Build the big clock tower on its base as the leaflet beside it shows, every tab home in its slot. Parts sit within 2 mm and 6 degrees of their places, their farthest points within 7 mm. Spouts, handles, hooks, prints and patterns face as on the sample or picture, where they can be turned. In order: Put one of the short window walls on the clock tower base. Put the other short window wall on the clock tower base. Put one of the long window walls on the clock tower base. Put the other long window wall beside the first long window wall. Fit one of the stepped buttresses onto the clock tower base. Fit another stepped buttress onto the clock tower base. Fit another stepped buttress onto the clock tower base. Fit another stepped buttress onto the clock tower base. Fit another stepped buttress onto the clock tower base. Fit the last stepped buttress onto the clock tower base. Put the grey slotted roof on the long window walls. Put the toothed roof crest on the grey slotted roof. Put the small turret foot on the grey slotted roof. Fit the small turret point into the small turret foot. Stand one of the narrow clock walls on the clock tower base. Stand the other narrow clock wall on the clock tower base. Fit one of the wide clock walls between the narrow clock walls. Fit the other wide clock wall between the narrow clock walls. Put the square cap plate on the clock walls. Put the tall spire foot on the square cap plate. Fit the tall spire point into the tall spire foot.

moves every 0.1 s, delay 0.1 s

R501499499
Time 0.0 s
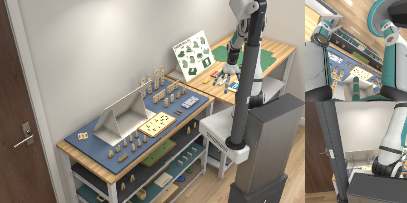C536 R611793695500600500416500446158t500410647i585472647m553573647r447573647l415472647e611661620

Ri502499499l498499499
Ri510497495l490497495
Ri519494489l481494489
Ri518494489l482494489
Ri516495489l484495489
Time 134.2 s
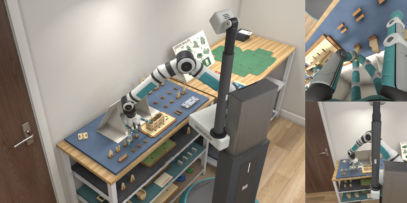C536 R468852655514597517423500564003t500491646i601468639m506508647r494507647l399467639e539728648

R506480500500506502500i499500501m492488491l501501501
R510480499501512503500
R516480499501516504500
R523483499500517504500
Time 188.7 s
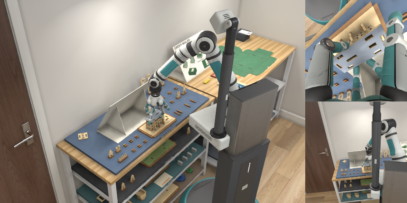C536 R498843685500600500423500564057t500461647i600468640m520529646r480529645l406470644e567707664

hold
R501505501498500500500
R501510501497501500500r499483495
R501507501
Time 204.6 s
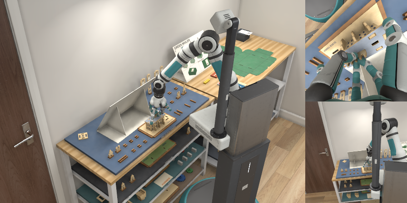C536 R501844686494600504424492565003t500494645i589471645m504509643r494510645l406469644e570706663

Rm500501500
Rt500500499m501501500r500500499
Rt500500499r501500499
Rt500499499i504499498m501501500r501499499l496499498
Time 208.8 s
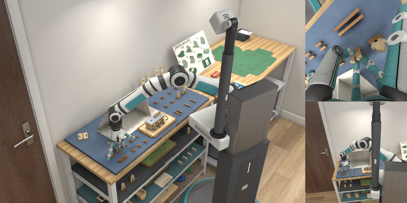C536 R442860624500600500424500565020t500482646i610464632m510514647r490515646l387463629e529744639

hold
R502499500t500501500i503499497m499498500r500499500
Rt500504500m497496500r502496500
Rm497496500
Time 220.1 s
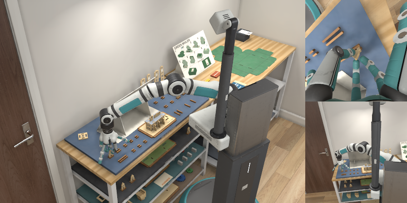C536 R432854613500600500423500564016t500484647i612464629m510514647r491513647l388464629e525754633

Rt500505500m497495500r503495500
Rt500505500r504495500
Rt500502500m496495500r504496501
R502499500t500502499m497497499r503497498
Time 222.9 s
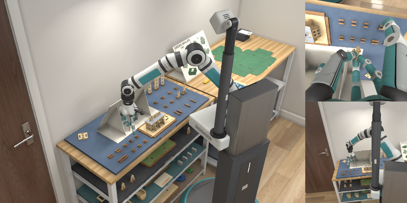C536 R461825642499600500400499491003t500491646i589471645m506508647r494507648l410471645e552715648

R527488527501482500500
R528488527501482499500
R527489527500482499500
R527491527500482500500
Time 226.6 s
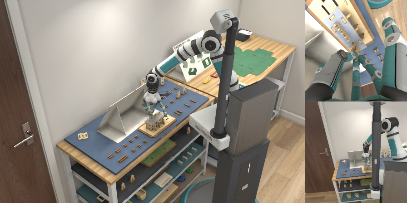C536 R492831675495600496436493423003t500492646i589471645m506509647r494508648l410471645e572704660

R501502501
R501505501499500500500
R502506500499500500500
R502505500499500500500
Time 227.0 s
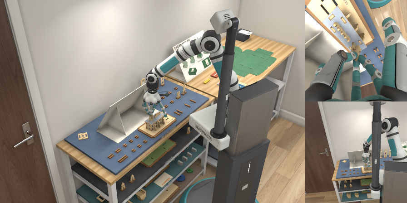C536 R492832675495600494436492423003t500492646i589471645m506509647r494508648l410471645e572704660

hold
hold
hold
R501505500t500521484i502500499m485481483r515482485l499500499
R501509500500499500500t500530474m480474474r520475476
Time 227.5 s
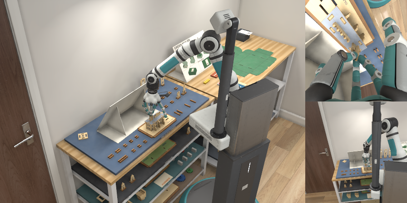C536 R492832675495600493436491423003t500492646i589471645m506509647r494508648l410471645e571704660

R501511500500499499500i501500499r520475475
R501511500500499499500m480473473r520474475l501500500
Ri499500500
R502504500r518475477
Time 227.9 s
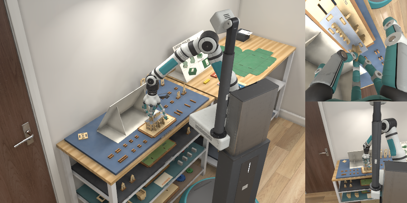C536 R491836675495600493437492423002t500493645i590471644m506508647r495508647l410471644e569706661

Rr519475476
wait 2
R502502500
R502500500t500523483m484479481r515481484
Rt500508495m494492495r505493495
Rt500499500m501500500r500500499
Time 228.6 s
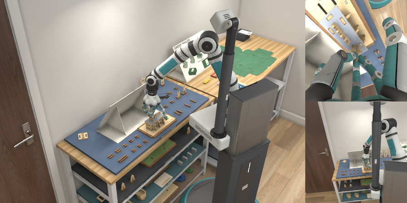C536 R492836675496600493437492423002t500493645i589471645m506509647r495508647l411471645e569706661

Rr500500499
Rt500500499m500500499r500500499
Rt500500499m500500499r500500499
Rt500497500i503499499m501502499r499502499l497499499
Rt500496500m501503499r498503499
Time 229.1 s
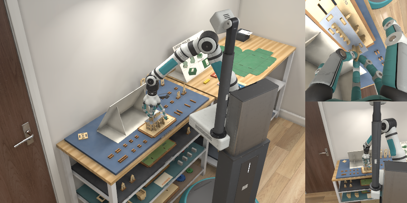C536 R492836675496600493437492423008t500491645i590471645m508511647r493511647l411471645e569706661

Rt500495501
Ri504499498m501501500l495499498
Rt500499501i512496493r499500500l488496493
Ri513496492l486496491
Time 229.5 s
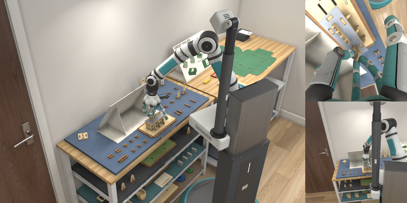C536 R492836675496600493437492423014t500486646i594469643m509513646r492513646l405469642e569706661

Rt500500501i512496491l488496491
Ri508498494l490497492
Rt500499500i507498494l493498494
R501498499i505498495
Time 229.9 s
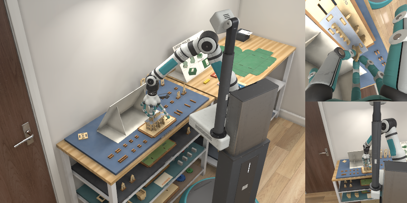C536 R492836675496600493437492423015t500486647i609465633m509513647r491513646l391464632e569706661

R501495499e500496500
R501488500e499489500
R501480500e500482500
R502475500e502479499
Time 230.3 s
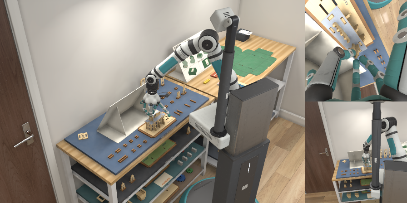C536 R492832675496600493437492423015t500485646i612463629m509513647r491513646l388464630e569703661

R502475500l499500499e502479499
R501478500e500480500
R501479500e499481500
R501481500e498481500
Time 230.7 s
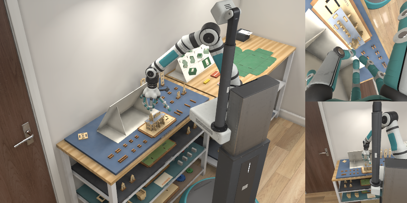C536 R492822675496600493437492423015t500485646i612463629m509513647r491513646l387464629e570694661

R502481500e498481500
R502480500e499480500
R501481500e498481500
R501488499e495485501
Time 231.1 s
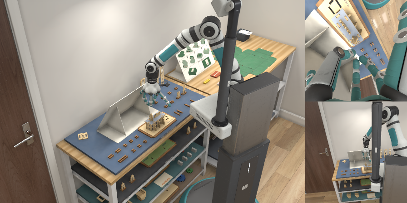C536 R492813675496600493437492423015t500485646i612463629m509513647r491513646l387464629e570685661

hold
hold
hold
hold
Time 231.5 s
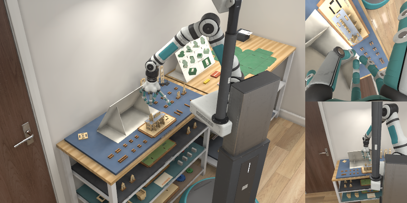C536 R492812675496600493437492422015t500485646i612463629m509513647r491513646l387464629e568681661

hold
R510493506500504500500t500497500m501502500r498502500
R520488513501508499500
R531489521501511498500
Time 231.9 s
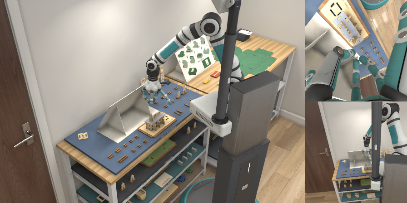C536 R494810677496600494434492425017t500484646i612463629m510513646r490513646l387464629e570681661

R539493527501514498500
R541496532501516498500
R539498534501516497500
R535500538502516497500
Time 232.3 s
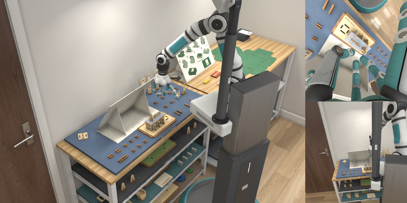C536 R510807690497600496419495441020t500482646i612463629m510515647r489515646l387464629e580677662

R531501541502516497500
R526501544502516497500
R522501547502515498500
R516502549502515498500
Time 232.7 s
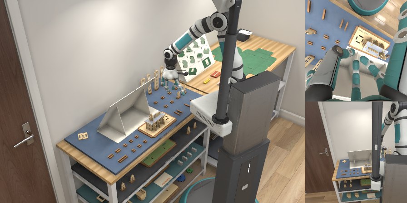C536 R523808709501600498407500463020t500482646i612463629m510515647r489515646l387464629e584676666

R512503551502516498500
R506502552503516498500
R503502551503516498500
R500502551503516498500
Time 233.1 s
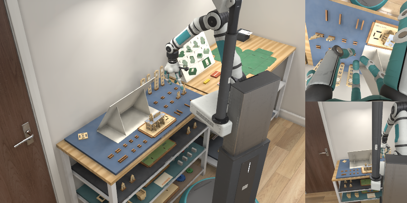C536 R527809732503600500401503486020t500482646i612463629m510515647r489515647l387464629e581680676

R497502551503515498500
R495502551503515499500
R493502551503516499500
R492502550503516499500
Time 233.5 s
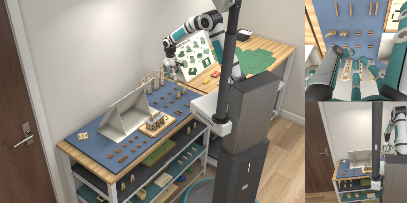C536 R524811755506600502401506511020t500482646i612463629m510515647r489515647l387464629e575687689

R491503549504515499500
R490503549504515499500
R489503549504516500500
R488504549504516500500
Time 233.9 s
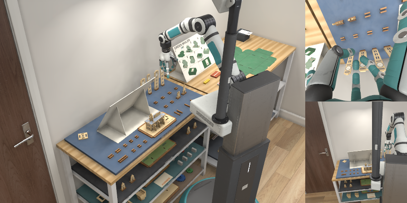C536 R519812777509599505406507535020t500482646i612463629m510515647r489515647l387464629e568698701

R488505549503515500500
R488506546503514500500
R489507542504513500500
R492509533504511500500
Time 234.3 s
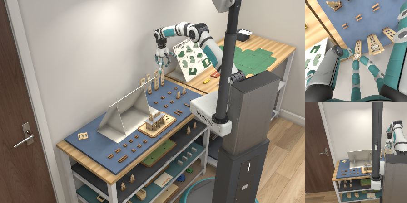C536 R513815798511599507417506556020t500482646i612463629m510515647r489515647l387464629e562716714

R495511523503508500500
R498507512502505500500
R500502504
hold
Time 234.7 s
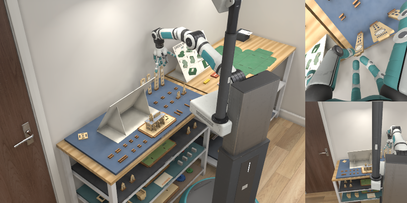C536 R511820807512599508424504565020t500482646i612463629m510515647r489515647l387464629e559731720

R501499499
hold
hold
R498499503498500499500
R496502504497499497500
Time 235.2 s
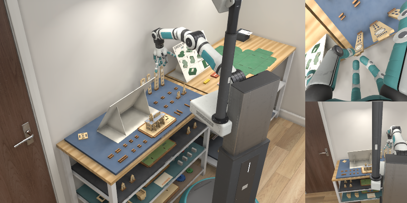C536 R511820807512599509424504564020t500482646i612463629m510515647r489515647l387464629e559731720

R498512502498499498500
R500519500499500500500
R502513499
hold
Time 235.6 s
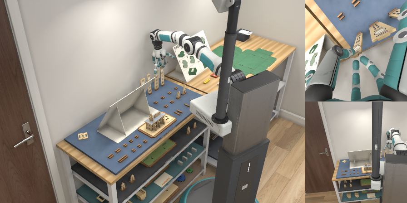C536 R509824809515599505423508564020t500482646i612463629m510515647r489515647l387464629e557742723

hold
Rt500501500m499498500r501499500
Rt500504500m497496500r503496500
Rt500504500
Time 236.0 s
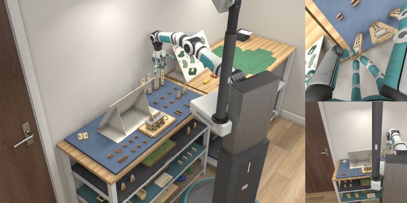C536 R509826809515599505423508564019t500483646i612463629m510514647r489514647l387464629e557742723

Rt500504500m497496500r503496500
Rt500504500m497495500r503496500
Rt500504500m497495500r503496500
Rt500504500m496495499r504495499
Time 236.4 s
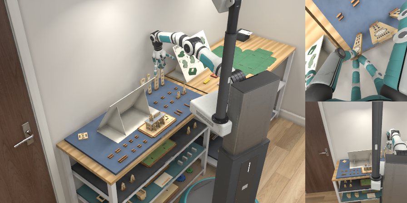C536 R509826809515599505423508564008t500488646i612463629m507509647r492510647l387464629e557742723

Rt500499500m497497501r505495501
Rt500502499m498497498r504496500
Rt500515491i498501502m491488490r509489490l503500503
Rt500527481i496502504m484479480r515481480l505501504
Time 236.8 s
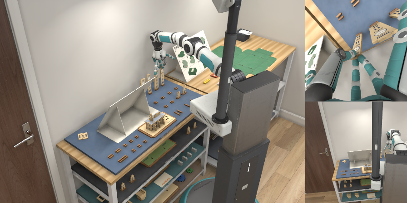C536 R509825809515599505423508564005t500488647i612463629m507507648r494507649l387464629e557742723

Rt500533472i494502505m480474473r519475472l506502505
Rt500531473i494502505r519476474l506502505
Rt500531474i494502505r518476475l506502505
Ri494502505r518476476l506502505
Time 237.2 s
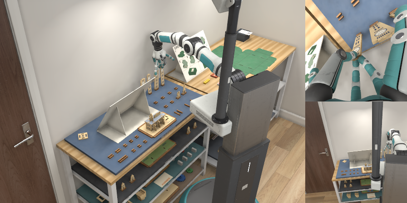C536 R509826809515599505423508564001t500491645i606465634m505506647r495506647l394465634e557742723

Ri494502504l506502504
Ri494502504l506502504
Ri494502504l507502504
Ri493502504l507502504
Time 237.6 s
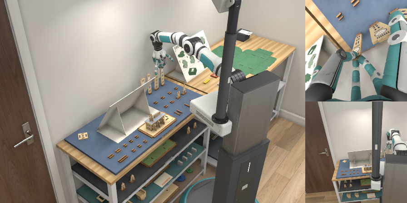C536 R509826809515599505423508564001t500491645i599468640m505506647r495506647l401468640e557742723

Ri493502504m481474474l507502504
Ri494502503l506502503
Ri495502502l505502502
hold
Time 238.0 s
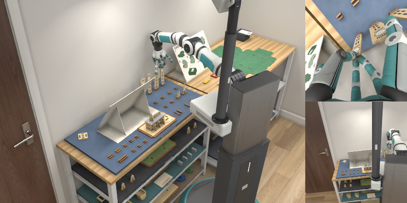C536 R509826809515599505423508564001t500491645i592470644m505506647r495506647l409470644e557742723

hold
R502491499
R503483497500499500500
R505477488499494500500
R507476479499489501500
